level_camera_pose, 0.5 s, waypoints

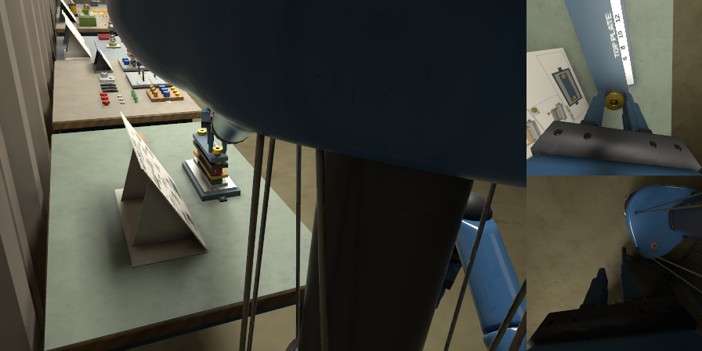R 394 611 702, 0 99 12, -59 9 -80, 26. L -115 532 1253, 0 100 0, 100 0 -3, 32. Base. Camera 691, 2 44 90, 100 -5 0
R599653426500599512441509420026 L471633563500600500600500497032 B500500500

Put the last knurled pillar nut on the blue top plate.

L471633563500600500586500448000
